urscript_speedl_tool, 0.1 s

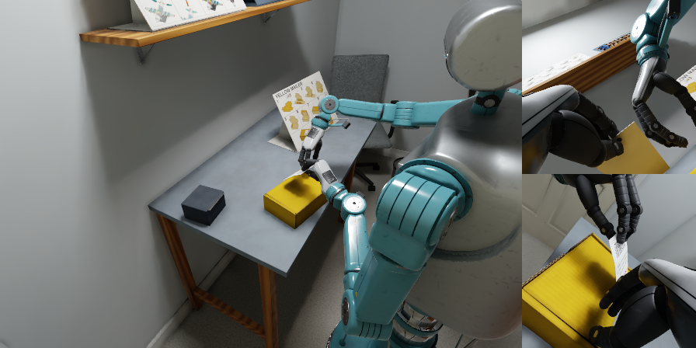R 159 609 878, 0 100 0, -72 0 -70, 25, tips 15 27 124, 21 67 126, 4 67 125. L 131 564 771, -47 46 75, 24 89 -39, 0, tips 15 -42 124, 21 -54 125, 5 -53 125. Base. Camera 734, -3 60 80, 100 5 0

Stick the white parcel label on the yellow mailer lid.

speedl(in_tool([0.000, 0.000, 0.000, 0.00, 0.00, 0.00]), a=5) # right
rq_move(186) # right
set_thumb([0.000, 0.000, 0.000]) # right
set_index([0.000, 0.000, 0.000]) # right
set_middle([0.000, 0.000, 0.000]) # right
speedl(in_tool([0.000, 0.000, 0.000, 0.00, 0.00, 0.00]), a=5) # left
rq_move(255) # left
set_thumb([0.000, 0.000, 0.000]) # left
set_index([0.000, 0.000, 0.000]) # left
set_middle([0.000, 0.000, 0.000]) # left
set_base([0.000, 0.000, 0.00])
